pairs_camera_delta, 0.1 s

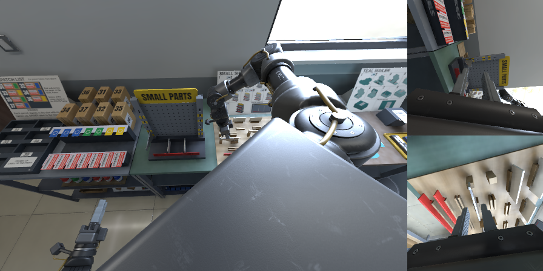R 140 -4 840, 31 52 79, -4 -83 56, 26. L -387 265 544, -2 -79 62, 36 -58 -73, 30. Base. Head -41 56. Camera 793, 0 -56 -83

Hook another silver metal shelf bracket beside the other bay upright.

R: position x=+4 y=+7 z=+10 | L: position x=+0 y=+0 z=+0
